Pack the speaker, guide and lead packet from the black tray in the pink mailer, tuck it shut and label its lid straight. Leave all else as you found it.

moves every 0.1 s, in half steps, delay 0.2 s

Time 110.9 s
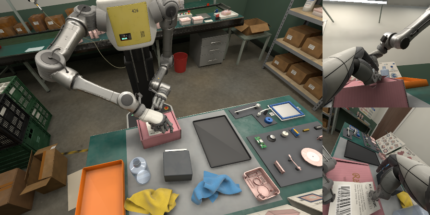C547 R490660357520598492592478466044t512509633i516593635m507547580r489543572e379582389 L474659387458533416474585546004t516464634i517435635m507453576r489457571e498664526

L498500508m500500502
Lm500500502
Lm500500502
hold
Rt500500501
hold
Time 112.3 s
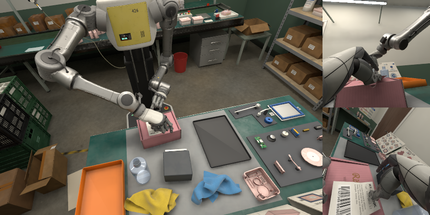C547 R490660357520598492592479466044t512510633i516593635m507547580r489543572e379582389 L473658388458533416474585546004t516464634i517435635m507453580r489457571e498664528

R496490522t500500501 L524472544t498510500i499490500
R490486549 L539460565t498511500i499489500
R487492552t500498500e469522510 L555452573t498511500i500489500
R492510532e488520507 L569454565t498511500i500489500
R498518508e500518504 L578460556t498511500i500489500
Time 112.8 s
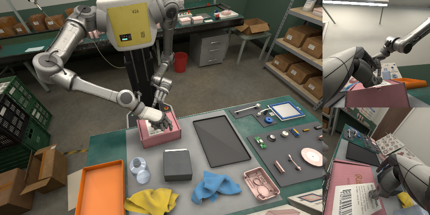C547 R488659363522597492591476467044t512510634i516593635m507547580r489543572e373585391 L480652398458534416474585547022t514476634i516422635m507453580r489457571e503661540

R502514499 L578466549t498511500i500489500
R501504502 L566470542
R498494508 L545478528
R493488524 L525488516
R486486550 L509494509
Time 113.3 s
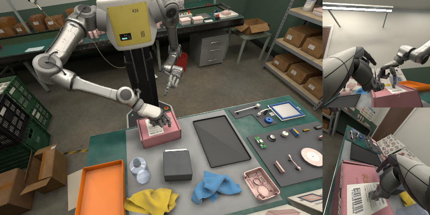C547 R488660366522597492591477467045t512508634i516593635m507547580r489543572e372586391 L499642412457533416475585547045t512492634i516407636m507453580r489457571e518656552

R485498553
R489516531
R498520508500500500500
R501512502
R500496500 L500500500
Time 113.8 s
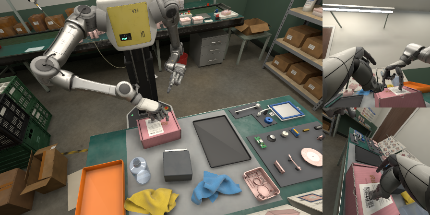C547 R485660375523597492591476467045t512508634i516593635m507547580r489543572e368590393 L501641414458533416474585546046t512492634i516406635m507453580r489457571e519655553

R500474500
R492448489
R474432473
R454434452
R438446435
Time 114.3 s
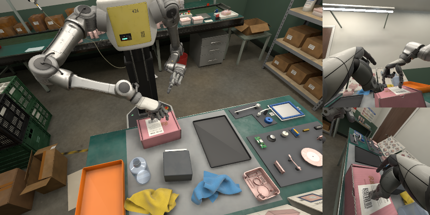C547 R484654372523597491591476467045t512509634i516593635m507547580r489543572e365582392 L501641413458533416474585546046t512492634i516406635m507453580r489457571e519655553

R433458425
R433462425
R443468435
R458476455
R476486476
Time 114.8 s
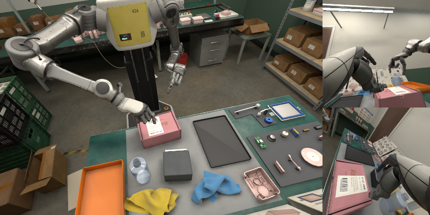C547 R468641354523597492591475467045t512509634i516593635m507547580r489543572e357563393 L501641413458533416474585546046t512492634i516406635m507453580r489457571e519655553

R491494491
hold
hold
hold
hold
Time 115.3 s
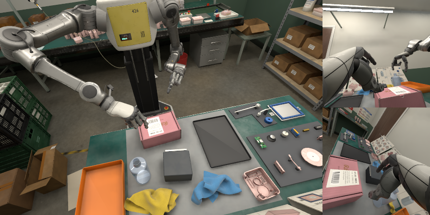C547 R463639350523597492591476467045t512509634i516593635m507547580r489543572e356559394 L501641413458533416474585546046t512492634i516406635m507453580r489457571e519655553

R499498503
L500498504
L498498505
hold
hold
R499500503
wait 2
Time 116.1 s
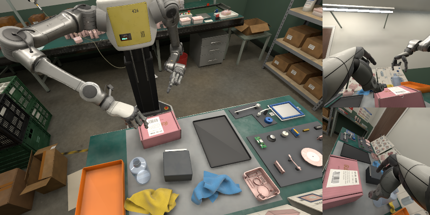C547 R463639350523597492591476467045t512509634i516593635m507547580r489543572e356559394 L500641414458533416474585546046t512492634i516406635m507453580r489457571e519655553

hold
hold
hold
hold
hold
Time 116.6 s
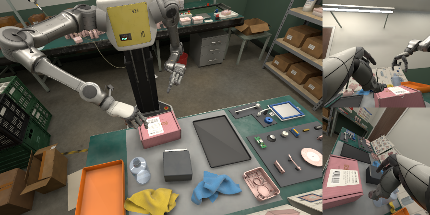C547 R463639350523597492591476467045t512509634i516593635m507547580r489543572e356559394 L500641414458533416474585546046t512492634i516406635m507453580r489457571e519655553

hold
hold
hold
hold
hold
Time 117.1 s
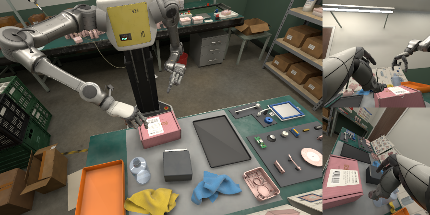C547 R463639350523597492591476467045t512509634i516593635m507547580r489543572e356559394 L500641414458533416474585546046t512492634i516406635m507453580r489457571e519655553

done
